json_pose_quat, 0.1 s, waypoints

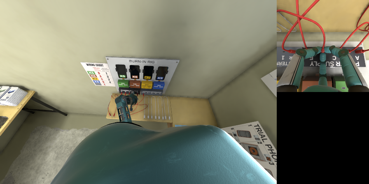R 502 -212 104, 63 -43 -65, 76 54 38, 8, tips 0 -12 152, 11 6 151, -11 6 151. Base. Head -30 57. Camera 91 -34 855, 47 -27 -84, -49 -87 0
{"arm": {"position": [0.502, -0.212, 0.104], "rotation": [0.417, 0.482, 0.771, -0.016], "gripper": 0.008, "thumb": [0.000, -0.012, 0.152], "index": [0.011, 0.006, 0.151], "middle": [-0.011, 0.006, 0.151]}, "base": [0.000, 0.000, 0.000], "head": [-0.516, 1.001]}

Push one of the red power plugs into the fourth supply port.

{"arm": {"position": [0.504, -0.213, 0.107], "rotation": [0.498, 0.460, 0.735, -0.016], "gripper": 0.000, "thumb": [0.000, 0.001, 0.145], "index": [-0.006, -0.004, 0.140], "middle": [0.004, -0.001, 0.142]}, "base": [0.000, 0.000, -0.001], "head": [-0.504, 0.998]}
